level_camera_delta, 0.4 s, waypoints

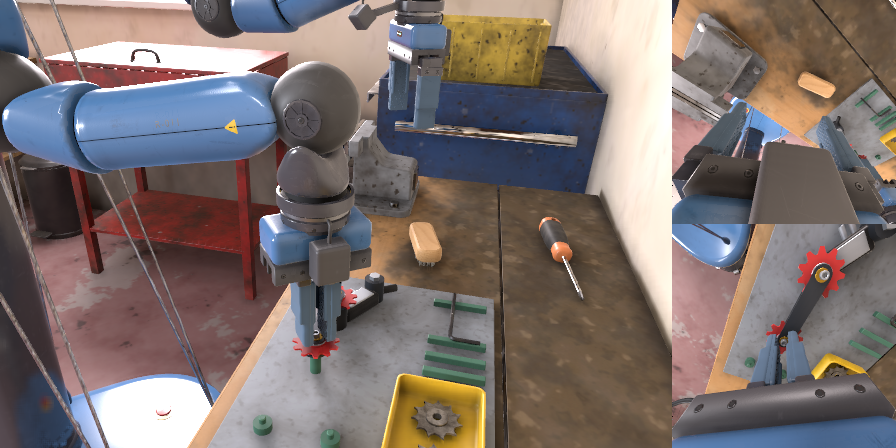R -15 336 441, 0 100 0, 92 0 38, 13. L 113 200 783, 0 100 0, 25 0 -97, 94. Base. Camera 1202, 1 45 90, 100 -2 0

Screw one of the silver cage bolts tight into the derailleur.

R500499500500429501487
